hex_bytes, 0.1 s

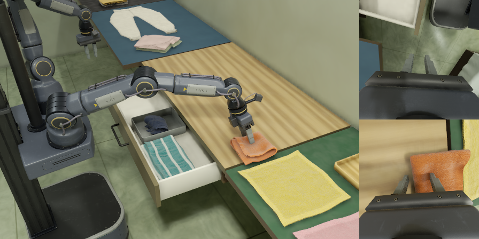R 238 874 1078, 32 94 -9, 29 -19 -94, 55. L -484 783 1675, 1 100 0, -84 0 -54, 28. Base. Camera 1032, -2 59 81, 100 4 0

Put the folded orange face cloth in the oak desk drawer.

8008008008047F97FCDE0800800800800800800BDA800800800
